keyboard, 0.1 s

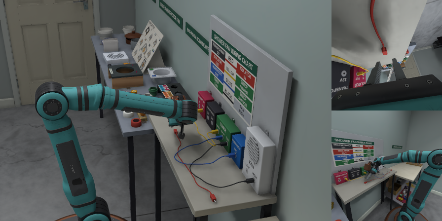R 52 964 1744, -18 67 72, -97 -1 -24, 32. Camera 1019, 0 46 89, 100 0 0

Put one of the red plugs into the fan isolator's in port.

> f8 w1
